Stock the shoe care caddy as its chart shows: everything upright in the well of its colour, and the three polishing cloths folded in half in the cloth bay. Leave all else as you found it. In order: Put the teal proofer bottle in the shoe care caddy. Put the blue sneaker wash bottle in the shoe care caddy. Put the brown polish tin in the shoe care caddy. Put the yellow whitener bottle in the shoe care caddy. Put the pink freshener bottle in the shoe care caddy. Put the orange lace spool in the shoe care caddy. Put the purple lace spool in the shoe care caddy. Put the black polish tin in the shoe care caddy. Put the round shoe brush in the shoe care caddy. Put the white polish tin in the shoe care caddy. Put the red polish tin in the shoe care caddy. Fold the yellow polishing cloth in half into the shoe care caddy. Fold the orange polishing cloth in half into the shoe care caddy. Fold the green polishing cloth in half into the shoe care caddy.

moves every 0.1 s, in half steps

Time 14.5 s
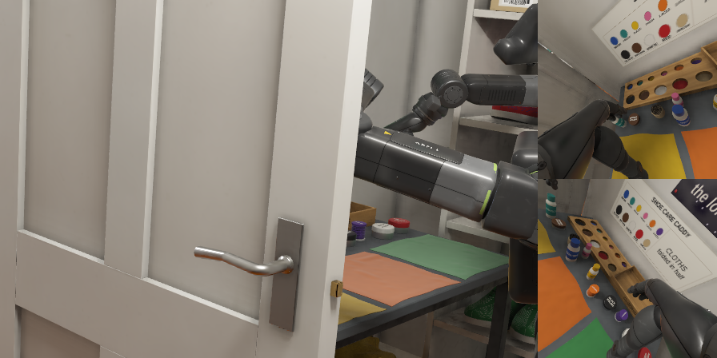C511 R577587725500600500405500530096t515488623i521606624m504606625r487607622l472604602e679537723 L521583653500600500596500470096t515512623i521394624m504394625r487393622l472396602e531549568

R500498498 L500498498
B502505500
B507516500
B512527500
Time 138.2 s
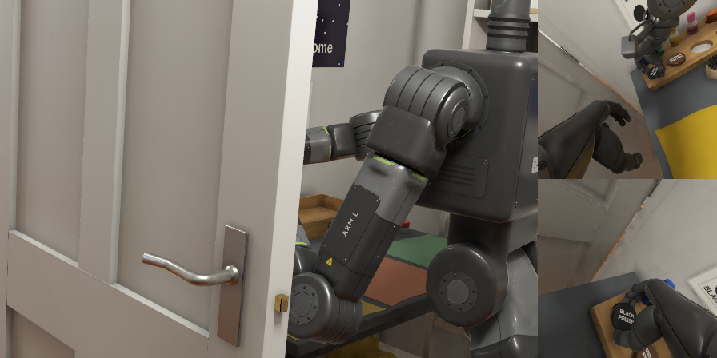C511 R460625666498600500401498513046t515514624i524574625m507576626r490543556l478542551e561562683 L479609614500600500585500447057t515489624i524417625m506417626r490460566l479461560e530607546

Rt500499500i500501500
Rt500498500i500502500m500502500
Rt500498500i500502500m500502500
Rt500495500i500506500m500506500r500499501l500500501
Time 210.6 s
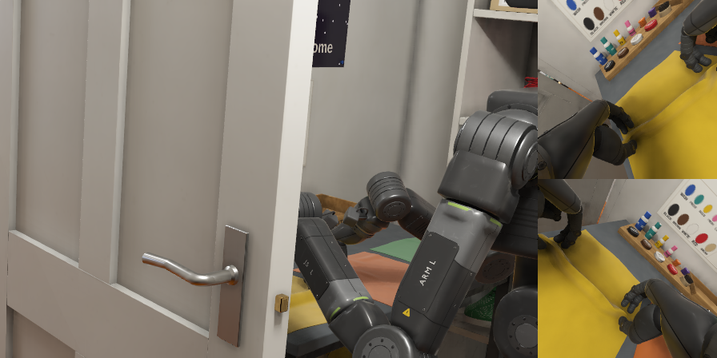C511 R539631643499600500417499556015t516536622i524568625m506564623r490543556l478542551e621615668 L504631608499600501565501424019t515468623i524432626m506436625r490459561l479460556e557620531

Ri499493499m500498500 Lt501492498i499509498m500504499r500500499l500500499
Lr500500497
Rt500502500i499492499m500498500 Ll500500498
Rt500502499 Lt500497499m500502499r500499497l501499498
Ri499491498m500498500 L505504497i499507499l501499498
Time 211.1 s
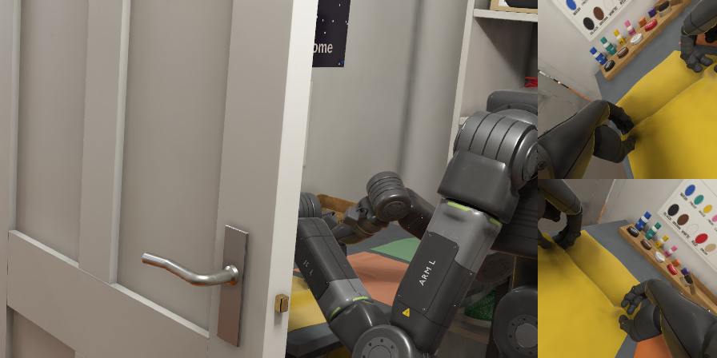C511 R539631643499600500417499556010t516539622i524568626m506561623r490543556l478542551e621615668 L504631608500600501565501424008t516460622i524435625m506440624r490459559l478460554e557620531

Rt500502499i499491498 Lr500499498l500499498
R507506497 Lt500498500r500499498
Li499506498m500502500l500499499
Lt500498500
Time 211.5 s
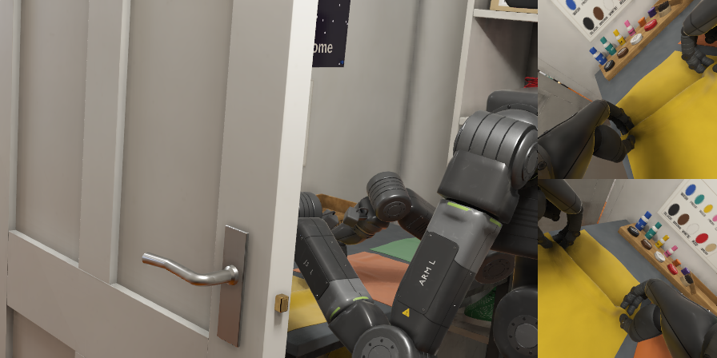C511 R539631643500600500417500556006t516541621i523563625m506560623r490543556l478542551e621615667 L505631608500600501565501424006t516459622i523437625m507440623r490458556l478459552e557620531

R504504499m500499500
Rt500501500 Lt500498500i500505499m499502500
Ri499495499
hold
Ri500495499 Lt500497499i499504499m500503499
Rt500501500m500499500 Li499504499
Ri500495499
Ri499495499
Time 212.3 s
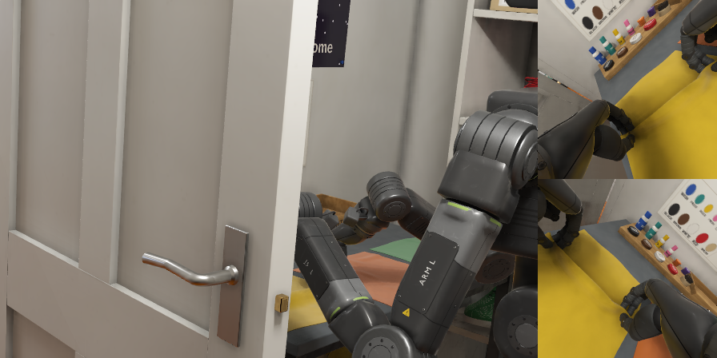C511 R539631643500600500417500556002t517542621i524561625m506558623r490543556l478542551e621615667 L505631607500600500564500424002t516458622i523441625m506442624r490457556l478458551e557620531

Rm500499500
Rt500503500i499494499m500498500 Lt500495499i499505499m500503499
Rt500510496i499491497m500495498 Lt501488495i499509497m500507497
Rt501512495i498489496m500494497 Lt501486494i499510497m500508497
Rt501512495i498489497m500494497 Lt501486494m499508497
Li498509497
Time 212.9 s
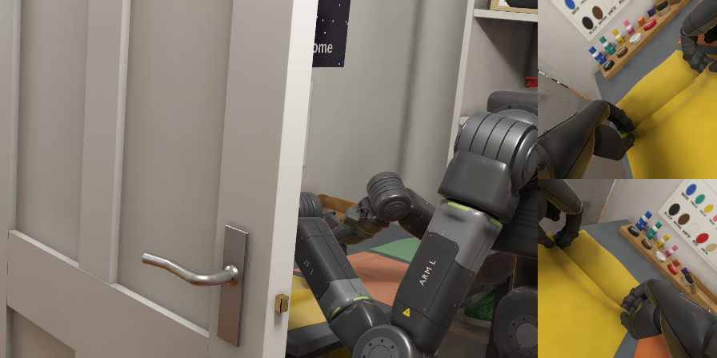C511 R539631643500600500417500556000t517545621i523558625m506556623r490543556l478542551e621615667 L505631607500600500564500424000t516457622i524444624m506444624r490457556l478458551e557620531

L500502500t501486494m499508497
Rt500512495m499493497
Ri499490496m499493498
L500502498
hold
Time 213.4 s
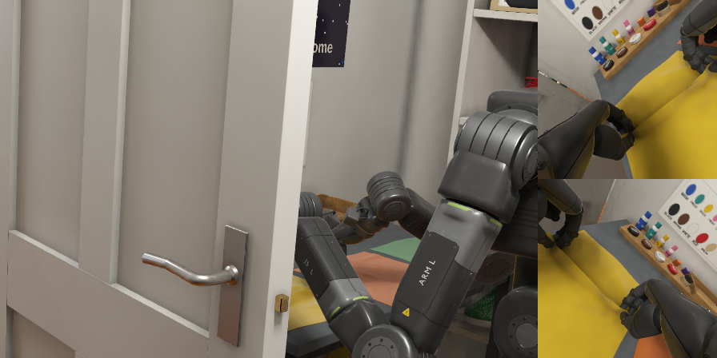C511 R539631643500600500417500556000t517545621i524558625m505554623r490543556l478542551e621615667 L505631607500600500564500423000t516457622i523444624m505445624r490457556l478458551e556620531

R502502499t500513495i498490497
Lm500508496
Rm500494497 Li498509497
Rt500514494i498489496m500493497
Ri498488496
Lt502485494
R502502499 L499500498
R502498500500500500500 L498496500
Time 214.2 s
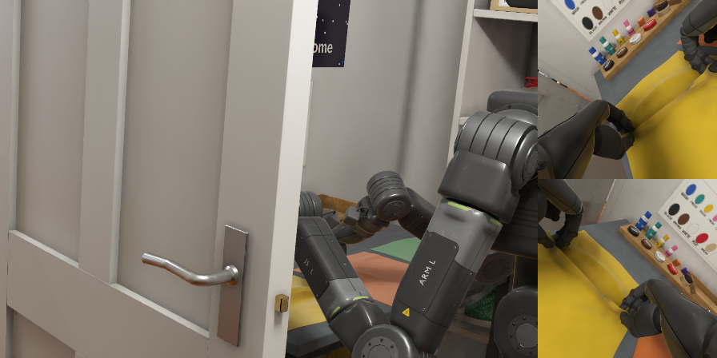C511 R539631643500600500417500556000t517545622i524557626m505554624r490543556l478542551e621615667 L505631607500600500564500423000t516457622i523444625m506445624r490457556l478458551e556619531

R502490500 L498490500i499510496
R500482502501500502500 L500482502501500502500
R500474502 L500474502
R499468504501500502500m500493497 L499466504503500503500
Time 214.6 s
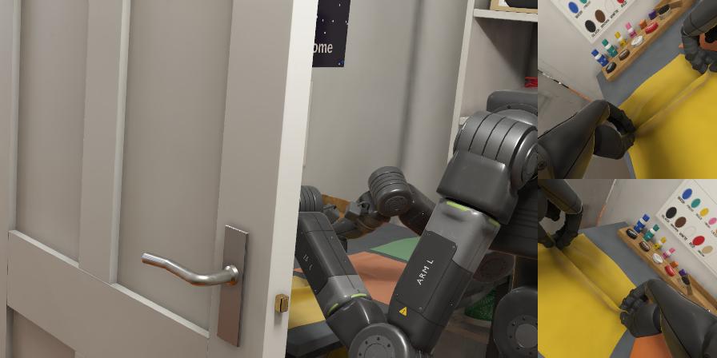C511 R539627643499600501417499556000t517545622i524557625m505554624r490543556l478542551e620614668 L505627607499600501564501424000t516457622i524444625m506445624r490457556l478458551e555619532

R497462505501500502500 L496460507503500503500
R494456509503500505500t500515494 L496456509503498503500
R493454511503500505500 L493454511503498503500
R491448514506500508500 L493448513507500506500
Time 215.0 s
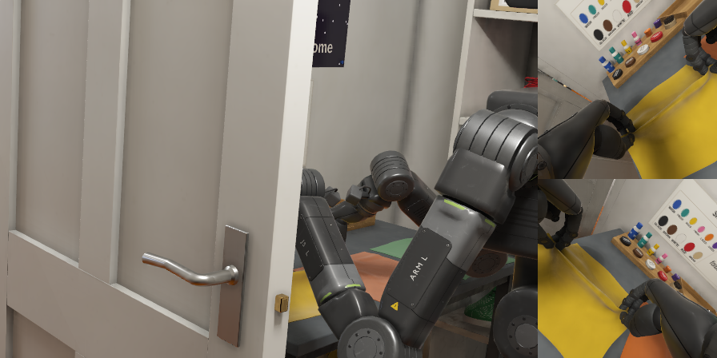C511 R538619644496600503417495556000t517545622i524557626m505554624r490543556l478542551e617612668 L503619609497600503565504424000t516457622i524444625m506445624r490457556l478458551e552618534

R490444516508500510500i498488495m500493496 L490444516510502509500
R487442520509500514500t500515493e481478520 L487442520514500511500
R486442524510500517500 L486440524515500514500
R483442529512500519500 L483442527515500514500
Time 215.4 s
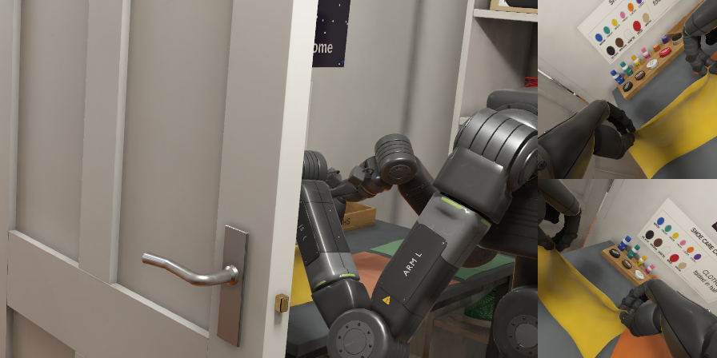C511 R535608648487599509418484555000t517545622i525557625m505553624r490543556l478542551e613609671 L500608613489599512564516425000t516456622i524444625m506445624r490457556l478458551e548617538

R483446529512500517500 L483444527515500514500
R481448528510500517500 L483450527515500514500m500508497
R482452525509500516500 L484452525515500514500
R484456523509500514500 L485456521512500511500
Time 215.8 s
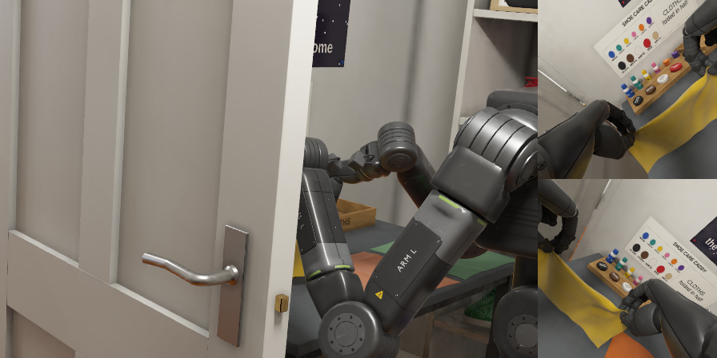C511 R530598654476596516421471553000t517545622i525557625m505553624r490543556l478542551e611605675 L496598619481596522562529427000t516457622i524445625m506446624r490457556l478458551e545615542

R487462522509500512500 L487458520512500509500t501484493m499508496e490496524
R489464520507500512500 L490464518510500509500
R492470517506500510500 L490470516508500508500
R493474513504500509500 L493474513506500508500
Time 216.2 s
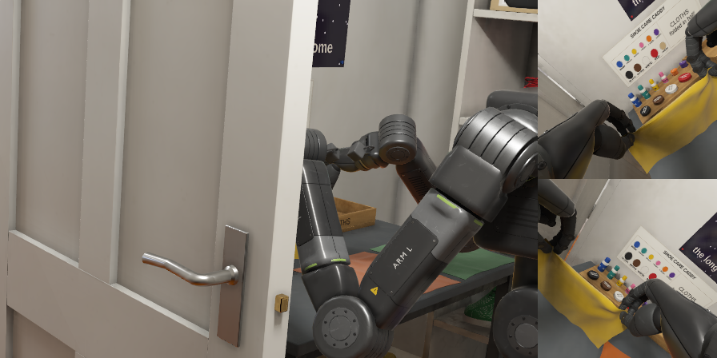C511 R528592658469593521423463552000t517545622i525557625m505553624r490543556l478542551e609603677 L494592622476593528560537429000t516457622i524445625m506446624r490457556l478458551e543615546

R493478511504500507500 L495480511507500506500
R496484509503500505500 L496484507
R499488506503500503500 L497488505503500503500
L500492502
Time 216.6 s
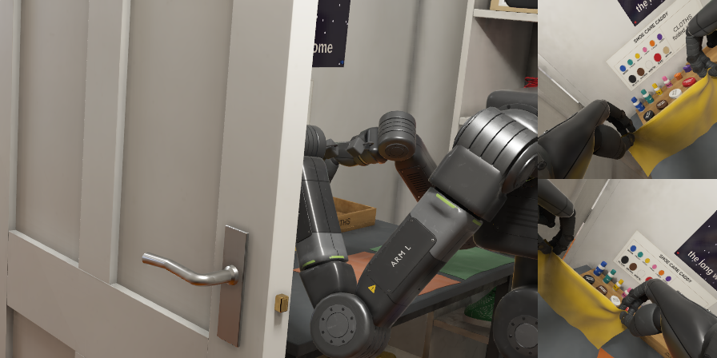C511 R526589659467592523424460551000t517545622i525557625m505553624r490543556l478542551e609602679 L493589624474592531559540430000t516457622i524445625m506446624r490457556l478458551e542614547

hold
R502498500
hold
hold
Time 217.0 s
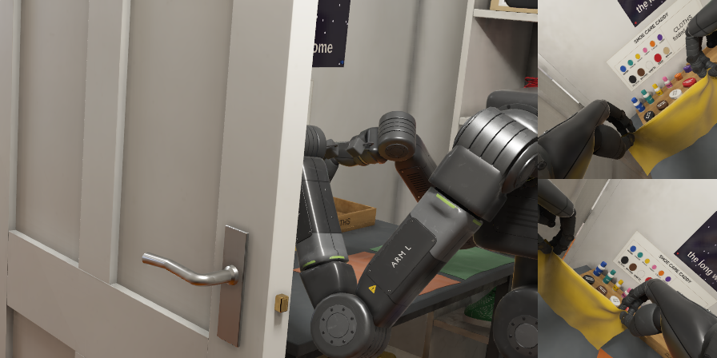C511 R526589659466591523424459551000t517545622i525557625m505553624r490543556l478542551e609602679 L493589624474591531559541430000t516457622i524445625m506446624r490457556l478458551e542614547

hold
hold
hold
hold
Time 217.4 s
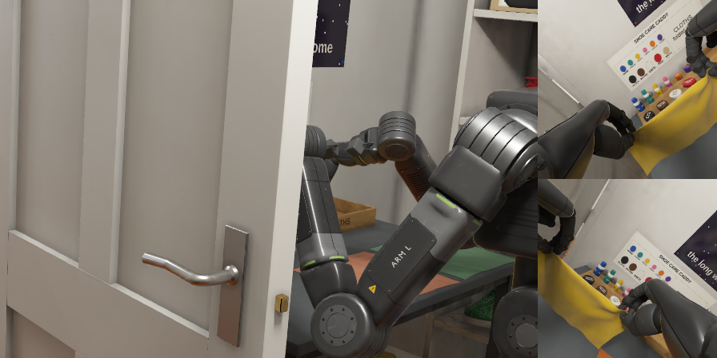C511 R526589659466591523424459551000t517545622i525557625m505553624r490543556l478542551e609602679 L493589624474591531559541430000t516457622i524445625m506446624r490457556l478458551e542614547

hold
hold
hold
hold
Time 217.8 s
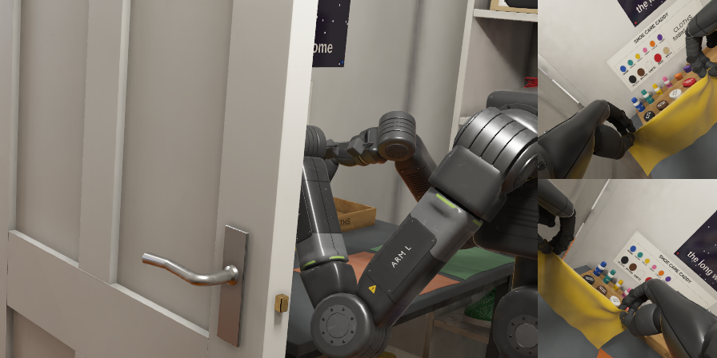C511 R526589659466591523424459551000t517545622i525557625m505553624r490543556l478542551e609602679 L493589624474591531559541430000t516457622i524445625m506446624r490457556l478458551e542614547

hold
hold
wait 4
B501500498
B506501487
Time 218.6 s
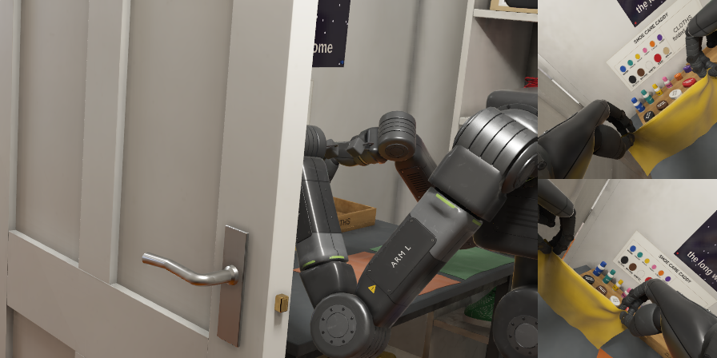C511 R527589659466591523424459551000t517545622i525557625m505553624r490543556l478542551e609602679 L493589624474591531559541430000t516457622i524445625m506446624r490457556l478458551e542614547

B516503470
L499500504 B525505452
B532505440
B536505433
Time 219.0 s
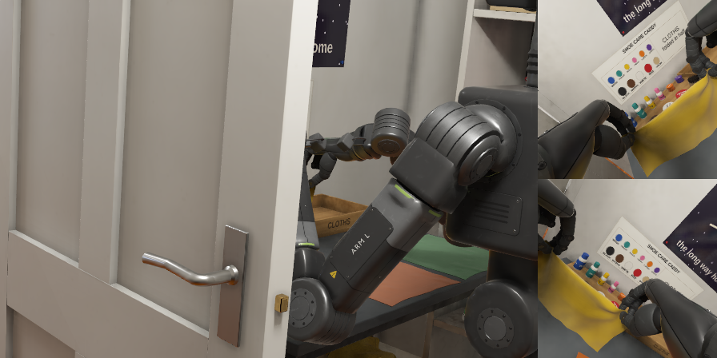C511 R528589677470591528432459561000t517545622i525557625m505553624r490543556l478542551e612602684 L489589647478591535548541423000t516457622i524445625m506446624r490457556l478458551e530614561

B535505434
B531505442
Rt500515493 B524504455
B514502473
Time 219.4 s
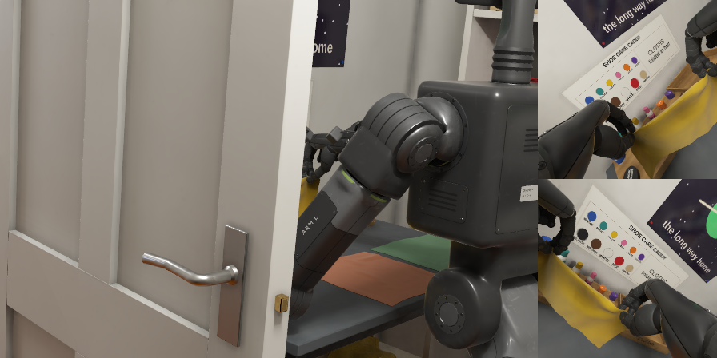C511 R531590697475591531442460571000t517545622i525557625m505553624r490543556l478542551e616602691 L489589673484591537536540416000t516457622i524445624m506446624r490457556l478458551e515614583

hold
hold
hold
hold
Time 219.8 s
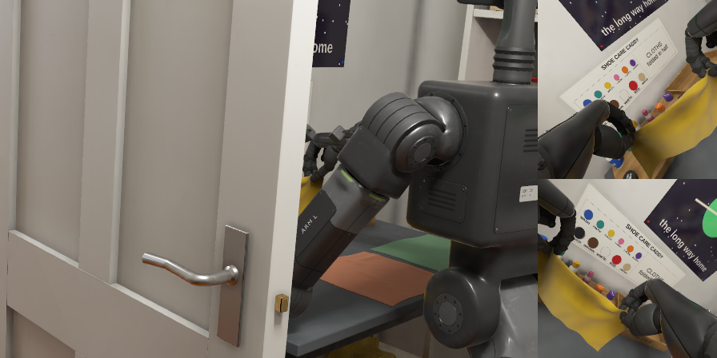C511 R533589697475591532443459571000t517545622i525557625m505553624r490543556l478542551e617602691 L490589673484591538535541416000t516457622i524445624m506446624r490457556l478458551e514614585

hold
hold
hold
hold
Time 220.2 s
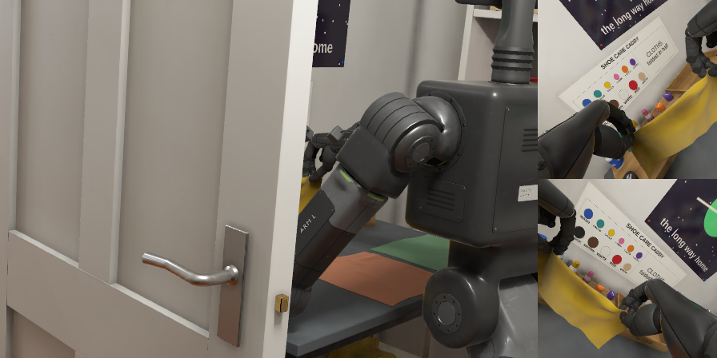C511 R532589697475591532443459571000t517545622i525557625m505553624r490543556l478542551e617602691 L489589674484591537536541416000t516457622i524445624m506446624r490457556l478458551e514614586

hold
hold
hold
hold
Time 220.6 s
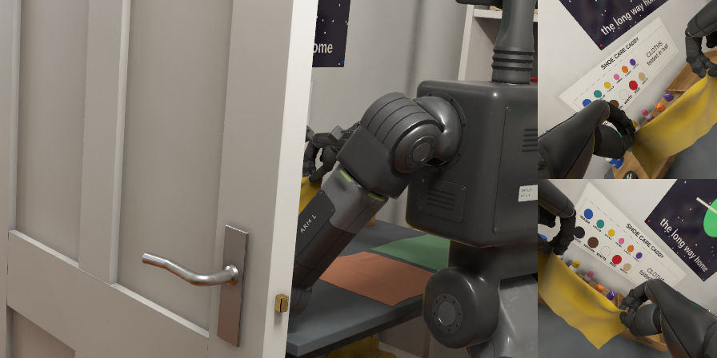C511 R532589697475591532443459571000t517545622i525557625m505553624r490543556l478542551e617602691 L489589674484591537536541416000t516457622i524445624m506446624r490457556l478458551e514614586

hold
hold
hold
hold
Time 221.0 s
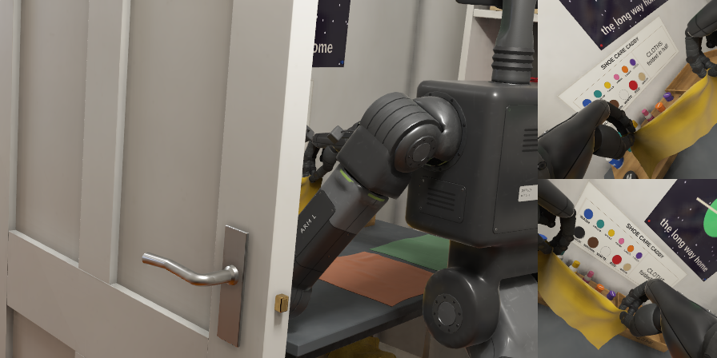C511 R532589697475591532443459571000t517545622i525557625m505553624r490543556l478542551e617602691 L489589674484591537536541416000t516457622i524445624m506446624r490457556l478458551e514614586

hold
hold
hold
hold
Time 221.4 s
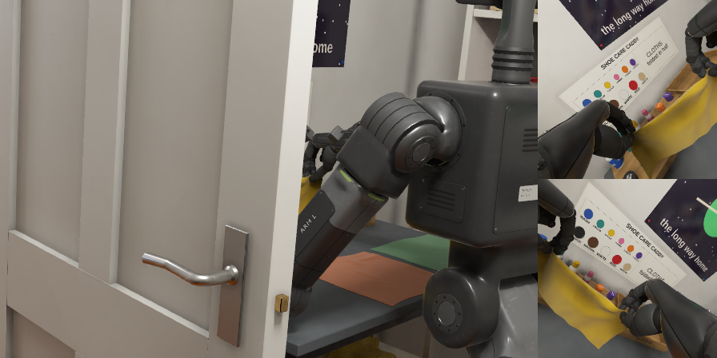C511 R532589697475591532443459571000t517545622i525557625m505553624r490543556l478542551e617602691 L489589674484591537536541416000t516457622i524445624m506446624r490457556l478458551e514614586

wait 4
R503498505 L503498505
R506498510 L506498510
R506496518 L509498514
R507496522 L510496519
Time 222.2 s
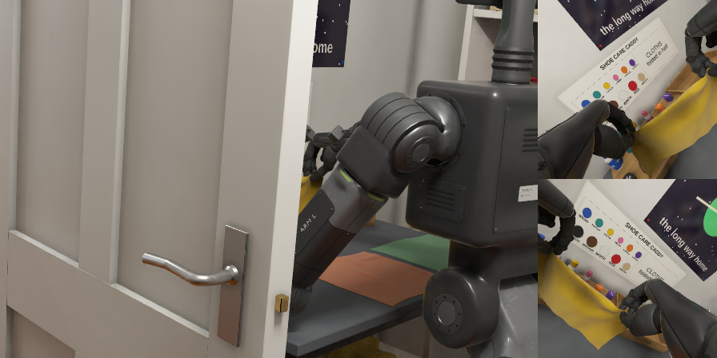C511 R533589699475591532443459571000t517545622i525557625m505553624r490543556l478542551e618601692 L490589675484591537535541416000t516457622i524445624m506446624r490457556l478458551e514614587

R510496527 L513496524
R513498534501498502500 L514496530502500500500
R513496540 L517496535
R513496542 L518496537502498500500
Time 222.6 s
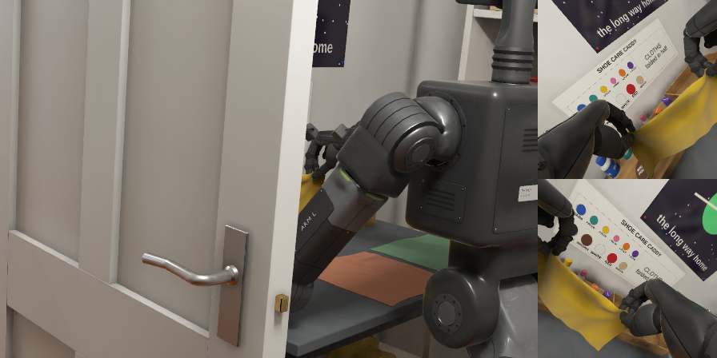C511 R534589705474591532442459570000t517545622i525557625m505553624r490543556l478542551e622601694 L492589681484591538535541416000t516457622i524445624m506446624r490457556l478458551e515613591

R515494549 L519496541501498502500
R516494553501498502500 L520496546
R518494562 L525496553504500501500e495486530
R520494564503498503500 L526494557e485482527
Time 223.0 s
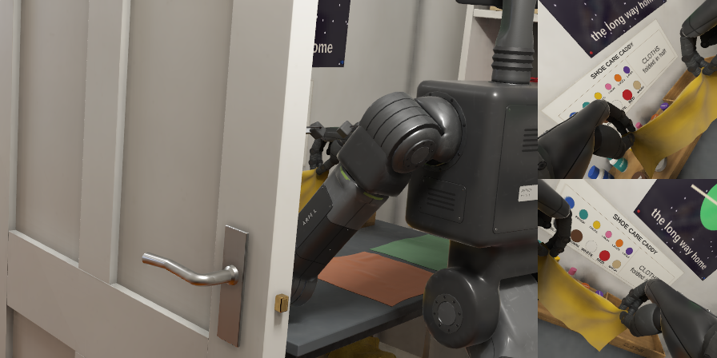C511 R537588716473591532442458569000t517545622i525557625m505553624r490543556l478542551e628600698 L496588690483591539536542417000t516457622i524445624m506446624r490457556l478458551e516612598

R521494571 L527496560504498501500e475474527
R520494572501498502500 L528494564e484474535
R521492577501498502500 L528496566e481470537
R523492577503498503500 L530494566503500503500e489470540
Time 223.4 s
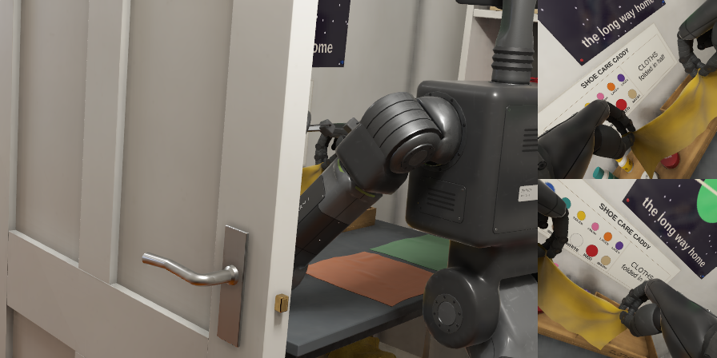C511 R541587730471590533442456568000t517545622i525557625m505553624r490543556l478542551e636597702 L501588703483590540537544418000t516457622i524445624m506446624r490457556l478458551e513607604

R523492577503498503500 L530496566503498503500e485466540
R523492577 L530494566e480460541
R521492577501498502500 L528494566504498501500e476454540
R521492577501496502500 L528494566e478450540
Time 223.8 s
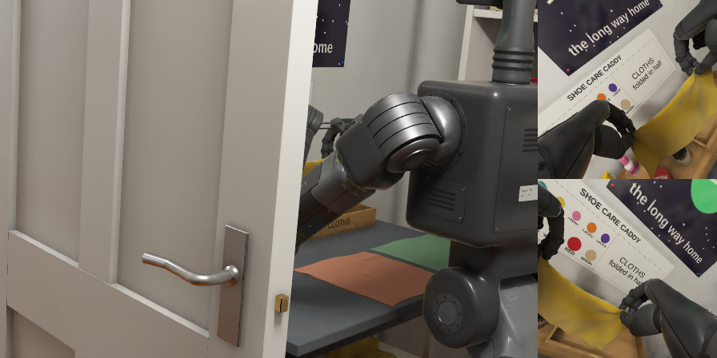C511 R545586746470589534441455567000t517545622i525557625m505553624r490543556l478542551e642594705 L507587716481589541537545419000t516457622i524445624m506446624r490457556l478458551e509599612

R521492577503496503500 L528496566e482448543
R522494575 L528494564504500501500e497456547
R522494575503498503500 L526494566e515468549
R519492578 L526494566504498501500e531476552
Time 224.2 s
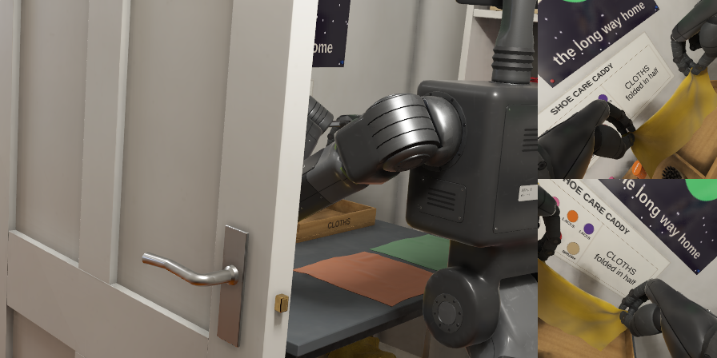C511 R549586761468588534440453565000t517545622i525557625m505553624r490543556l478542551e647590708 L512587729480588542537547420000t516457622i524445624m506446624r490457556l478458551e508591621

R515494577503498503500 L521496567504498501500
R509494578 L518496566
R500494578503498503500 L507496565504498501500
R491494574503496503500 L501498564505498503500e525462543
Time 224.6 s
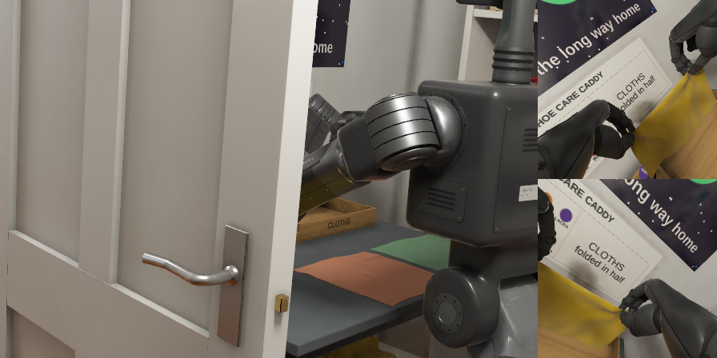C511 R551585777466587535440451564000t517545622i525557625m505553624r490543556l478542551e646585711 L516587743479588543538548421000t516457622i524445624m506446624r490457556l478458551e515586631

R484498570503496503500 L494500560505498503500e514454538
R481500563505498503500 L489500557505498503500e506448534
R477506556505498505500 L485504548506496501500e507452530
R476510550 L484510543e510456527
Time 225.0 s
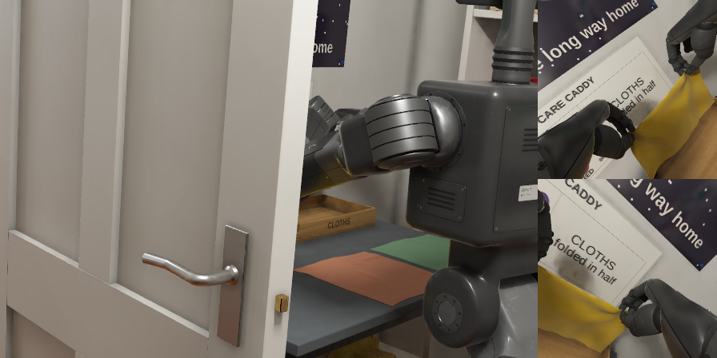C511 R548586790464586536440449561000t517545622i525557625m505553624r490543556l478542551e640580713 L514588755477586546538551423000t516457622i524445624m506446624r490457556l478458551e517577638

R480516543503498503500 L486516536504498501500e513464524
R484522531 L487522528504498501500e514470520
R487526522 L490526518e511476515
R491526514 L491528512e509482512
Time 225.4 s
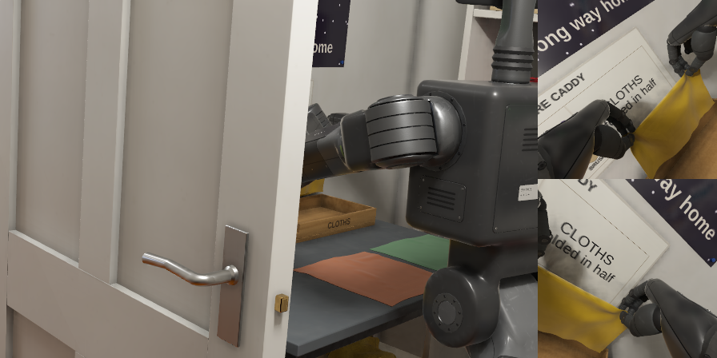C511 R544590798462585537440447560000t517545622i525557625m505553624r490543556l478542551e633577714 L511592762475585547539553425000t516457622i524445625m506446624r490457556l478458551e520571642

R492526506 L495526505e506488510
R497524503 L498522501e507494506
R498516500 L498516500e505494503
R499514498 L499512498e505496503
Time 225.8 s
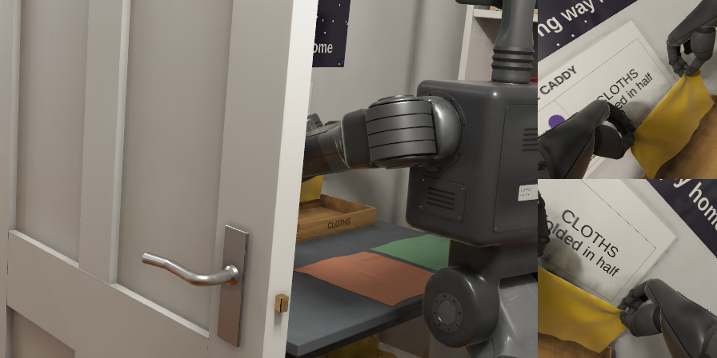C511 R543595800462585537440447560000t517545622i525557625m505553624r490543556l478542551e631578713 L511597763475585547539553425000t516457622i524445625m506446624r490457556l478458551e520569643

L499506498e503496503
L499500496
hold
R501496496
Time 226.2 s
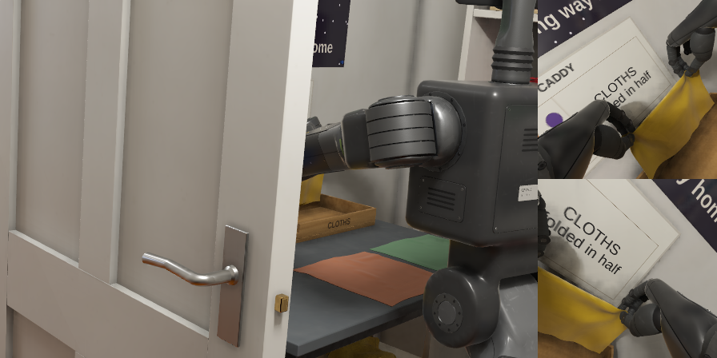C511 R543596800462585537440447560000t517545622i525557625m505553624r490543556l478542551e631578713 L511598763475585547539553425000t516457622i524445624m506446624r490457556l478458551e520569643

hold
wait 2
R499494494 L497498493
R498494491
L497496493
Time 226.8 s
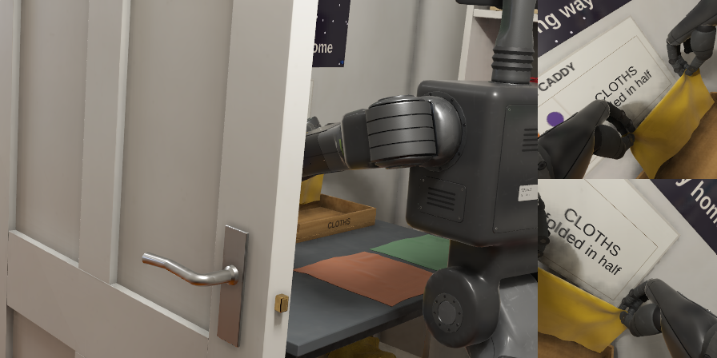C511 R543596799462585537440447560000t517545622i525557625m505553624r490543556l478542551e631579713 L510598763475585547539553425000t516457622i524445624m506446624r490457556l478458551e520569642

hold
L501496496
hold
hold
R501500496 L501500496
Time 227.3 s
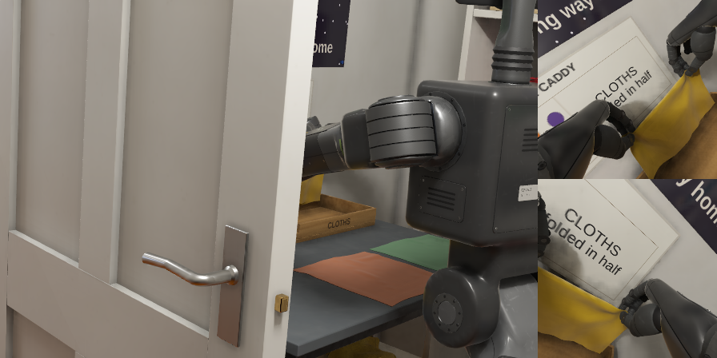C511 R543596799462585537440447560000t517545622i525557625m505553624r490543556l478542551e631579713 L510598763475585547539553425000t516457622i524445624m506446624r490457556l478458551e519569642

R501504496 L501504496
R501508496 L501510496e501494502
R501510496 L501514496e500492502
R501514494 L501516494e500494502
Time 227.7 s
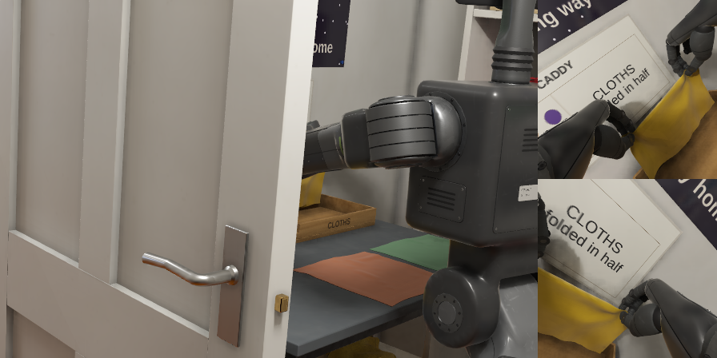C511 R543598799462585537440447560000t517545622i525557625m505553624r490543556l478542551e631579712 L511600763475585547539553425000t516457622i524445624m506446624r490457556l478458551e519568642

R504518491 L504520491e502502500
R509518490 L509520488e500504498
R513518487 L511522486498500500500e499504498
R516520483 L514520483e495504497
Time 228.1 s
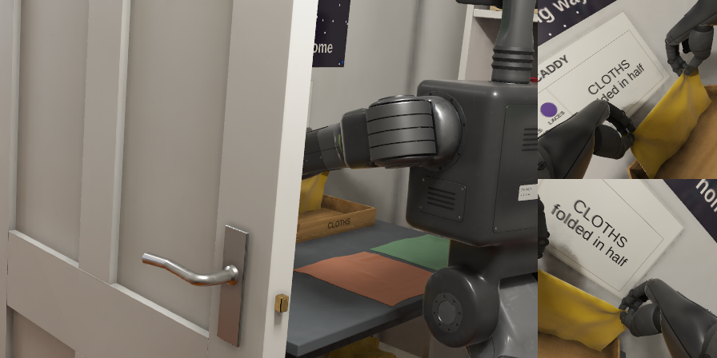C511 R545603797462585537440447560000t517545622i525557625m505553624r490543556l478542551e633582711 L512605761475585547539553425000t516457622i524445624m506446624r490457556l478458551e519569642

R517520481499500498500 L515518481498500500500e493504494
R517516481 L517516481499500498500e493502494
R517516481499498498500 L517518481e495502497
R519518482497498497500 L519518482497500497500
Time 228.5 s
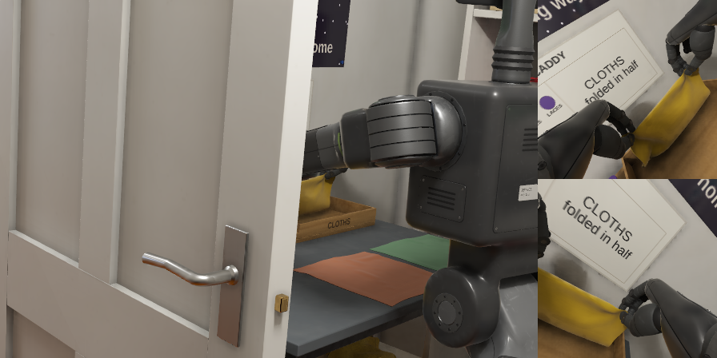C511 R548607794463586536439449560000t517545622i525557625m505553624r490543556l478542551e638586710 L516609758476586546540552424000t516457622i524445625m506446624r490457556l478458551e517570640

R518518484497500497500 L517516481494500499500
R517518481495500497500 L516516483495500497500
R517520481495500495500 L514516483495498497500
R516516483 L516516483495498497500
